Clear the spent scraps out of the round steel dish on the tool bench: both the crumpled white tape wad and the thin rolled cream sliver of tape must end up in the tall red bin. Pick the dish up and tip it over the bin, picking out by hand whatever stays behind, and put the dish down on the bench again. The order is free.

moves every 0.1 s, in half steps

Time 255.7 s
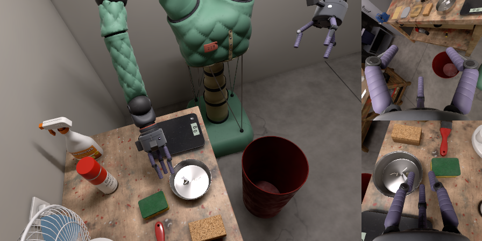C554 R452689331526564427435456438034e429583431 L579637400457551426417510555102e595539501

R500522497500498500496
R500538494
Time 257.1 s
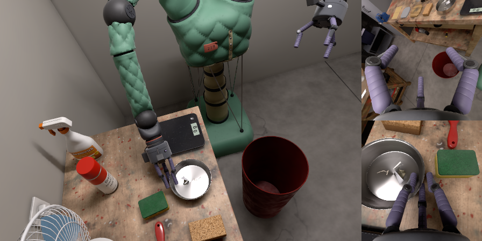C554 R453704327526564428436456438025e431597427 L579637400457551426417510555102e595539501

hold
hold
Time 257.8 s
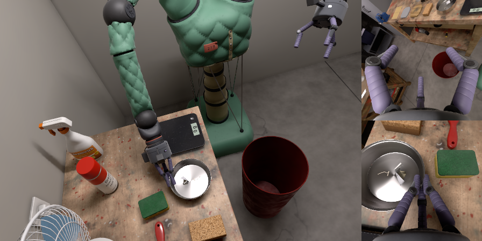C554 R453704327526564428435456438008e431597427 L579637400457551426417510555102e595539501

R500452503
R502430501
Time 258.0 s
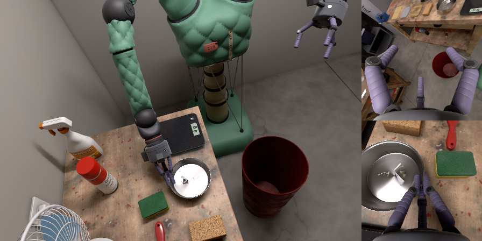C554 R453703327526564428436456438007e431595427 L579637400457551426417510555102e595539501

R500420503
R502426504
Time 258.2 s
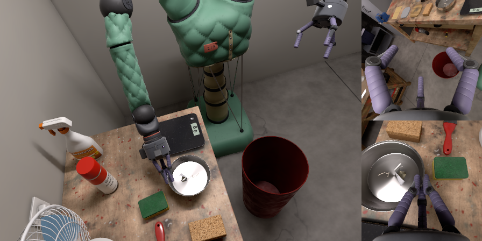C554 R453695327525564428436456438007e431589429 L579637400457551426417510555102e595539501

R500448503
hold
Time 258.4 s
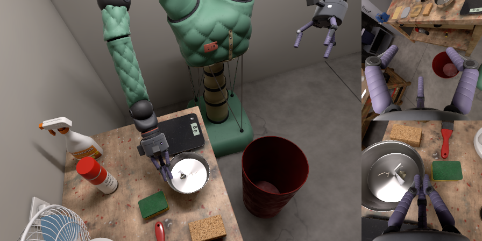C554 R453690327525564428436456438007e431585430 L579637400457551426417510555102e595539501

hold
hold
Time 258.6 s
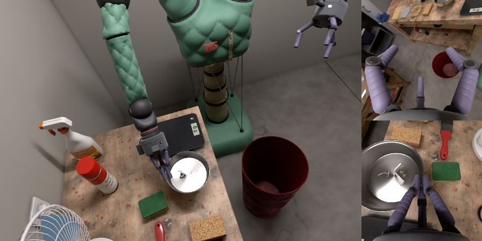C554 R453689327526564428436456438007e431585430 L579637400457551426417510555102e595539501

hold
hold
R502494504500500497500
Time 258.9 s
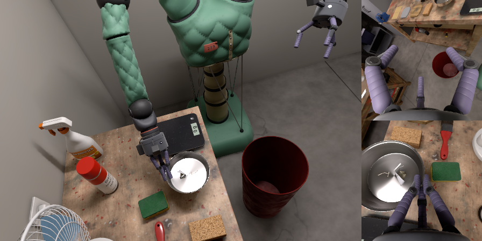C554 R453689327526564428436456438007e431585430 L579637400457551426417510555102e595539501

R505494504
R513496506500496497500
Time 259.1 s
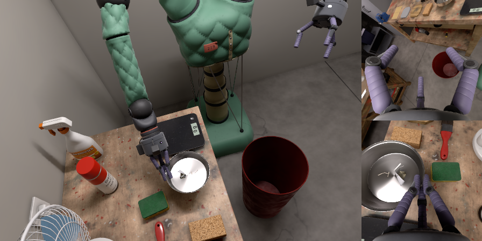C554 R453689327526564428436456438007e431585430 L579637400457551426417510555102e595539501

R531498510498490499500
R562502516498478499500
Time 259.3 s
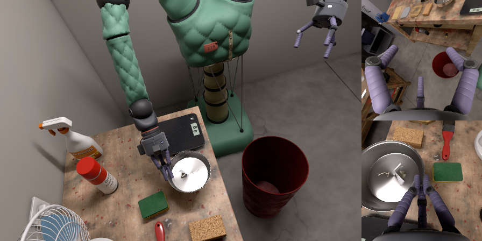C554 R455690328527564428437456436007e431584429 L579637400457551426417510555102e595539501

R591506522498468499500
R616510527500458497500
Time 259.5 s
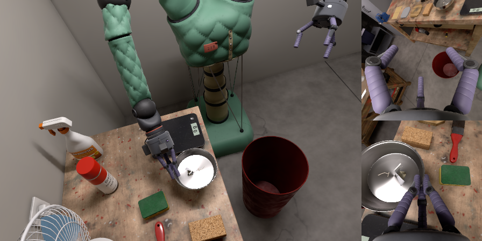C554 R462690329533564431442456431007e432585428 L579637400457551426417510555102e595539501

R629514531498456499500
R636516531498454499500
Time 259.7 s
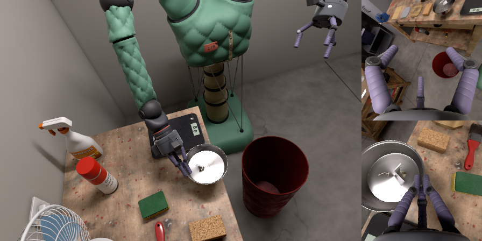C554 R473692331542564436452456424007e435585426 L579637400457551426417510555102e595539501

R637518533498456499500
R637518533497456500500
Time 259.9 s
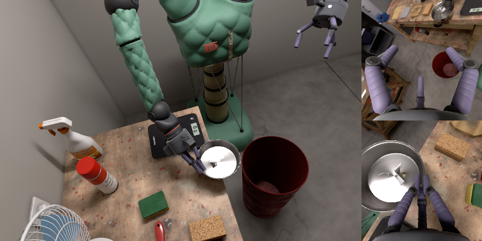C554 R484694334550564442462455419007e439587423 L579637400457551426417510555102e595539501

R635520536496456502500
R633524534490456502500
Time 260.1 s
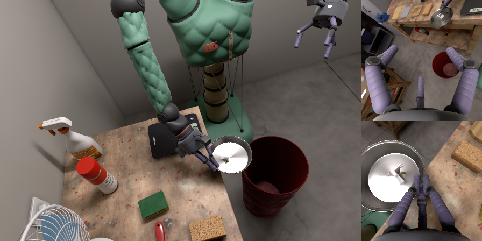C554 R493695336555564446471455416007e443589421 L579637400457551426417510555102e595539501

R631526535486454504500
R629530536478450505500e559548477
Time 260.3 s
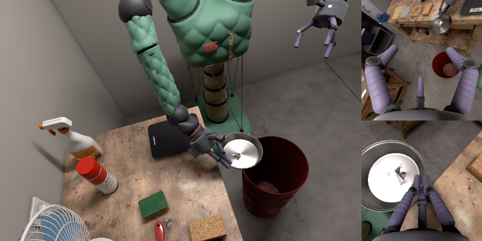C554 R508699339563563454486451414007e449592420 L579637400457551426417510555102e595539501

R624530537469446508500
R614530536461446509500
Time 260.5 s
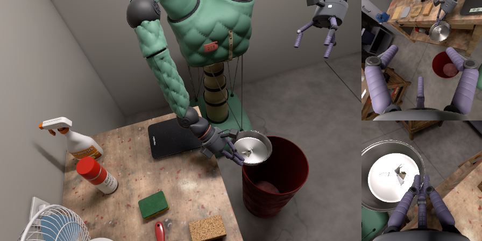C554 R518702342568561459501444417007e454596418 L579637400457551426417510555102e595538501

R602530534458446509500
R591530532454450508500
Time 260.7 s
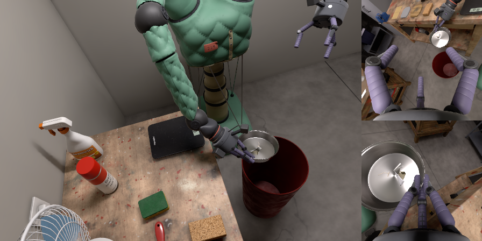C554 R526704344571559462512437424007e458601417 L579637400457551426417510555102e595538501

R582528530451450508500
R575530529448454509500
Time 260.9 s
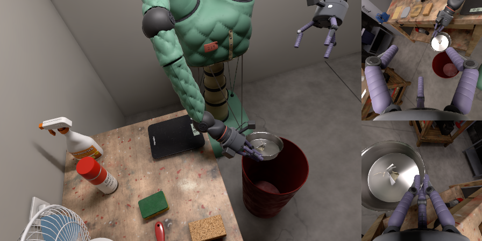C554 R535708347576555466528425440007e462606417 L579637400457551426417510555102e595538501

R571528531447456507500
R566528530446458504500
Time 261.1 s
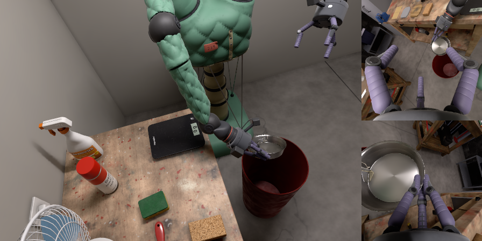C554 R542711350579552468537418457007e466611418 L579637400457551426417510555102e595538501

R561528530446460504500
R556528529446464504500
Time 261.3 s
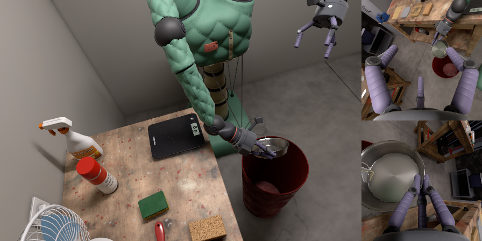C554 R547713352582548470542413475007e469616419 L580637400457551426417510555102e595538501

R552528528448466506500
R549526529448470506500
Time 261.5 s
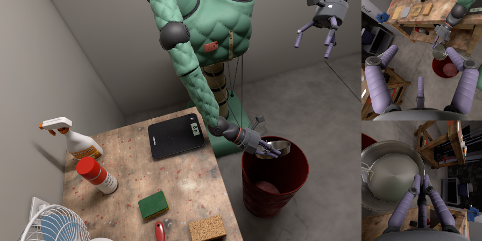C554 R551716354584546471545411490007e472621420 L580637400457551426417510555102e595538501

R546526529446472504500
R542526531446474504500
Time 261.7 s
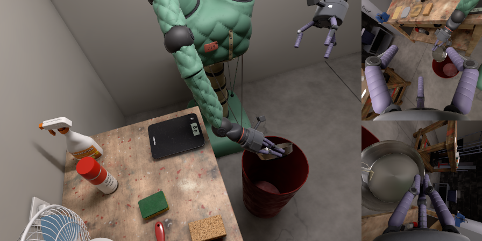C554 R557719356586542472547412512007e475626422 L580637400457551426417510555102e595538501

R539526531444476505500
R538526530444478505500
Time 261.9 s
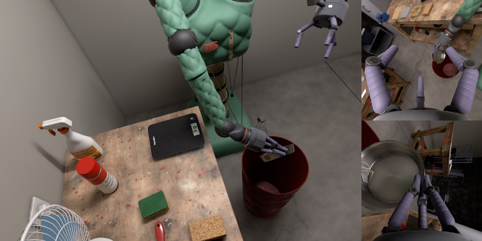C554 R560722359588538472546416530007e477631424 L580637400457551426417510555102e595538501

R538526532444478505500
R535524533445480506500
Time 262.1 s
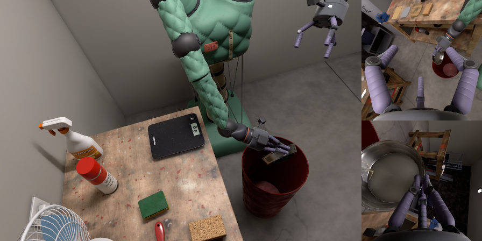C554 R564724361589535471545424547007e479636427 L580637400457551426417510555102e595538501

R532524533444480505500
R529522530442482506500
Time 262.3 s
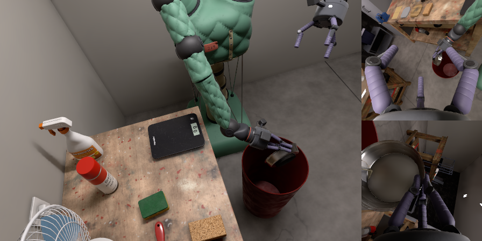C554 R567727364590531471543433561007e481641430 L580637400457551426417510555102e595538501

R527522533442484506500e521556531
R524518531445486506500
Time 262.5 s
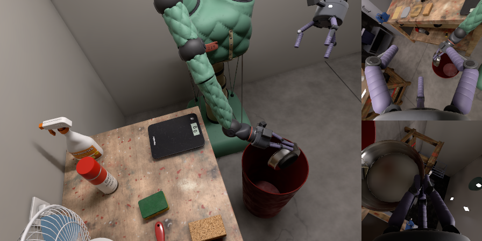C554 R569729366591529471541442571007e483646433 L580637400457551426417510555102e595538501

R522514529449488504500
R516510524461490503500
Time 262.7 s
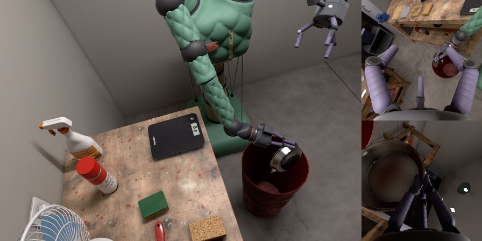C554 R572731369592525470538459583007e484649435 L580637400457551426417510555102e595539501

R510506519472492502500
hold
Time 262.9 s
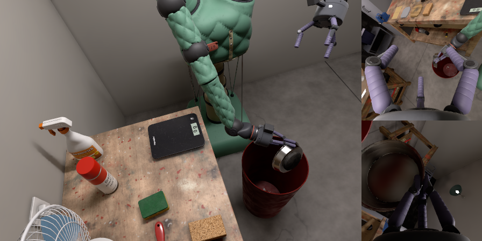C554 R573732370593523470536465587007e485652437 L580637400457551426417510555102e595539501

hold
R497494503497500500500
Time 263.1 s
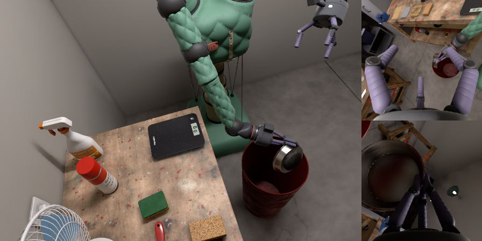C554 R573732371593522471535469588007e485653438 L580637400457551426417510555102e595539501

hold
hold
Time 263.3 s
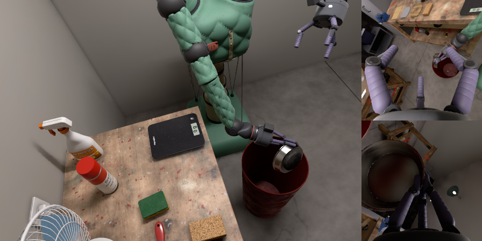C554 R573732371593522471535469588007e485652438 L580637400457551426417510555102e595539501

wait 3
R497494500
hold
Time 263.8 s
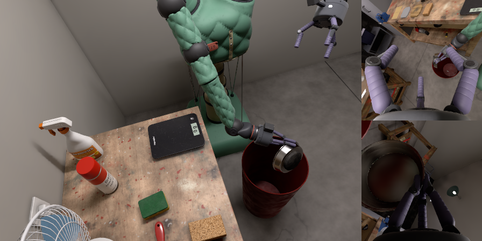C554 R573732371593522471535470588007e485652438 L580637400457551426417510555102e595539501

hold
hold
R493492496508502499500
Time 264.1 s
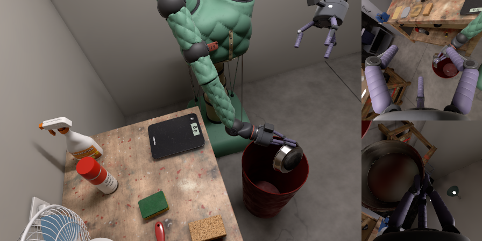C554 R573732371593522471535470588007e485652438 L580637400457551426417510555102e595539501

R486486488523506498500
R474474475545512496500
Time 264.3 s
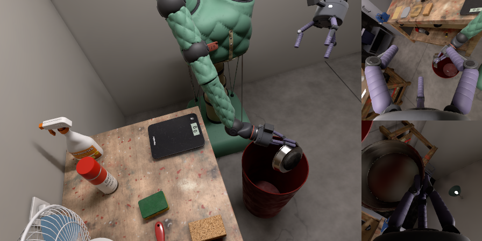C554 R573732370593524471536465586007e485651437 L580637400457551426417510555102e595539501

R464464465565518492500
R454456458579524491500
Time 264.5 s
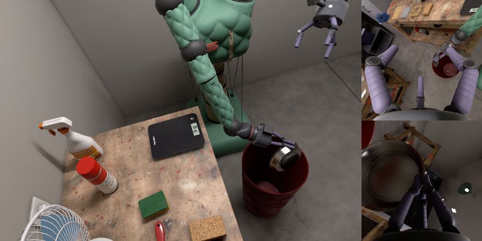C554 R570730367592527471540450577007e483646433 L580637400457551426417510555102e595539501

R447452455587528490500
R438448455589532491500
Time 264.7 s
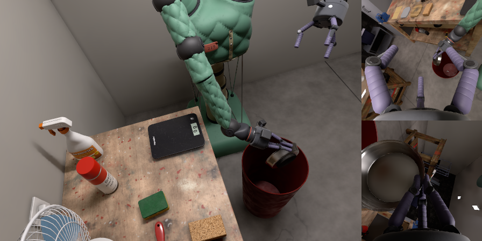C554 R567727365591531471542436564007e480639429 L580637400457551426417510555102e595539501

R433446456589536491500
R428444458587540490500
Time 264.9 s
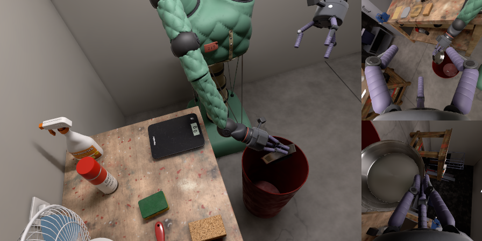C554 R561722359588538472546418533007e477631425 L580637400457551426417510555102e595539501

R424444459584544490500
R419444460583548489500
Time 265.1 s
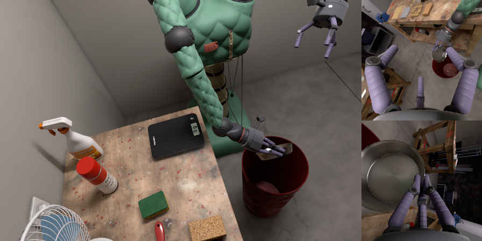C554 R556719357586542472547413513007e473624421 L580637400457551426417510555102e595539501

R413446460582552490500
R406446462578558488500
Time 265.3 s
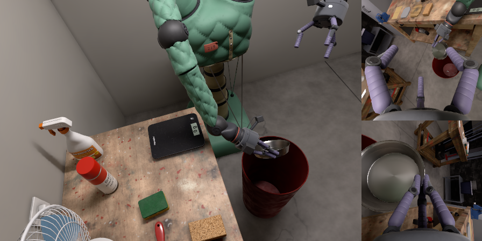C554 R549714353583547470544412484007e469616419 L580637400457551426417510555102e595539501

R400448463576562488500
R391448465573566486500
